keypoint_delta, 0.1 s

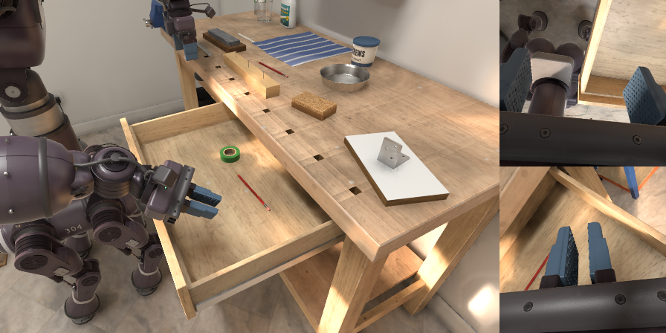R -80 405 370, 89 45 -4, -20 31 -93, 14. L -206 326 951, 0 100 0, 45 0 -89, 94. Camera 587, -1 65 76, 100 2 0

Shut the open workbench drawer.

R449526466504483524512485523 L500500500
